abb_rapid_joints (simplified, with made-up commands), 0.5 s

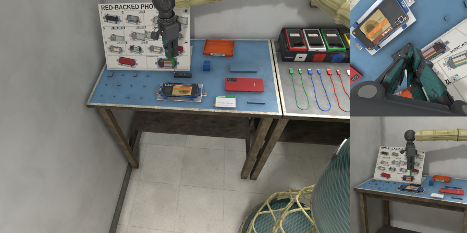R joints 94 29 86 80 93 89 -22, 871 -91 966, 0 -1 -100, 96 -29 0, 6. Torso joints 629. Base. Camera 271 425 1585, 46 -37 -81, -72 -69 -9
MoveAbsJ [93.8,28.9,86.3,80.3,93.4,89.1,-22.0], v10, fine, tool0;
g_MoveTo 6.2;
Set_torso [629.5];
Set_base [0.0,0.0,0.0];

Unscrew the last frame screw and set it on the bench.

MoveAbsJ [92.6,29.9,86.4,80.4,92.8,88.5,-0.3], v40, fine, tool0;
g_MoveTo 0.0;
Set_torso [636.3];
